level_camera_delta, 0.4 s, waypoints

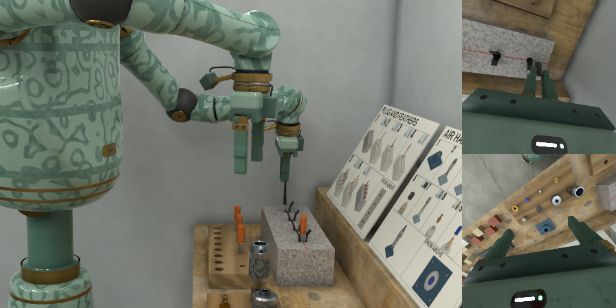R 37 204 1094, 0 100 0, 26 0 97, 110. L 156 361 1717, -1 99 14, -6 -14 99, 12. Base. Camera 548, 0 17 98, 100 -3 0

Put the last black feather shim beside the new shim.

R500500500 L502517476500500500488 B500500500
